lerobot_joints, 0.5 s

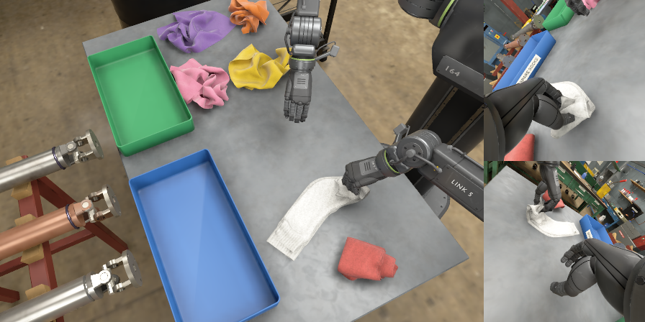R joints 105 101 -119 136 79 -45 -2, 358 -300 922, 0 0 -100, 79 62 0, 40, tips 13 13 104, 17 66 105, 4 66 106, -10 66 102, -23 68 92. L joints 75 19 -96 114 46 -67 57, 403 -78 874, -6 6 -100, -69 71 8, 5, tips 13 -27 105, 18 -45 106, 3 -44 106, -11 -38 102, -23 -40 92. Torso joints 708. Base. Camera 853 2 1679, -32 -36 -88, -70 71 -3
{"right_j1.pos": 105.5, "right_j2.pos": 101.5, "right_j3.pos": -119.5, "right_j4.pos": 136.2, "right_j5.pos": 78.9, "right_j6.pos": -45.4, "right_j7.pos": -2.3, "right_grip.pos": 50, "right_thumb_x.pos": 12.8, "right_thumb_y.pos": 13.1, "right_thumb_z.pos": 104.5, "right_index_x.pos": 17.4, "right_index_y.pos": 65.7, "right_index_z.pos": 105.2, "right_middle_x.pos": 3.7, "right_middle_y.pos": 65.7, "right_middle_z.pos": 105.6, "right_ring_x.pos": -10.2, "right_ring_y.pos": 66.2, "right_ring_z.pos": 102.0, "right_little_x.pos": -23.5, "right_little_y.pos": 67.6, "right_little_z.pos": 91.8, "left_j1.pos": 74.8, "left_j2.pos": 18.9, "left_j3.pos": -96.0, "left_j4.pos": 114.1, "left_j5.pos": 45.6, "left_j6.pos": -66.7, "left_j7.pos": 57.2, "left_grip.pos": 7, "left_thumb_x.pos": 13.0, "left_thumb_y.pos": -26.8, "left_thumb_z.pos": 104.6, "left_index_x.pos": 17.8, "left_index_y.pos": -45.1, "left_index_z.pos": 105.6, "left_middle_x.pos": 3.2, "left_middle_y.pos": -44.3, "left_middle_z.pos": 105.6, "left_ring_x.pos": -10.8, "left_ring_y.pos": -38.3, "left_ring_z.pos": 101.7, "left_little_x.pos": -23.2, "left_little_y.pos": -40.5, "left_little_z.pos": 92.2, "t1.pos": 708.3, "forward.pos": 0.0, "left.pos": 0.0, "turn_left.pos": 0.0}

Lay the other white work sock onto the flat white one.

{"right_j1.pos": 105.6, "right_j2.pos": 101.6, "right_j3.pos": -119.2, "right_j4.pos": 136.4, "right_j5.pos": 79.0, "right_j6.pos": -45.7, "right_j7.pos": -2.2, "right_grip.pos": 50, "right_thumb_x.pos": 12.8, "right_thumb_y.pos": 13.1, "right_thumb_z.pos": 104.5, "right_index_x.pos": 17.4, "right_index_y.pos": 65.7, "right_index_z.pos": 105.2, "right_middle_x.pos": 3.7, "right_middle_y.pos": 65.7, "right_middle_z.pos": 105.6, "right_ring_x.pos": -10.2, "right_ring_y.pos": 66.2, "right_ring_z.pos": 102.0, "right_little_x.pos": -23.5, "right_little_y.pos": 67.6, "right_little_z.pos": 91.8, "left_j1.pos": 83.4, "left_j2.pos": 9.0, "left_j3.pos": -98.4, "left_j4.pos": 98.7, "left_j5.pos": 69.0, "left_j6.pos": -70.0, "left_j7.pos": 49.8, "left_grip.pos": 0, "left_thumb_x.pos": 13.7, "left_thumb_y.pos": -41.3, "left_thumb_z.pos": 99.9, "left_index_x.pos": 17.4, "left_index_y.pos": -37.9, "left_index_z.pos": 102.4, "left_middle_x.pos": 4.0, "left_middle_y.pos": -40.3, "left_middle_z.pos": 103.9, "left_ring_x.pos": -10.4, "left_ring_y.pos": -36.9, "left_ring_z.pos": 101.1, "left_little_x.pos": -23.1, "left_little_y.pos": -40.4, "left_little_z.pos": 92.2, "t1.pos": 706.8, "forward.pos": 0.0, "left.pos": 0.0, "turn_left.pos": 0.0}
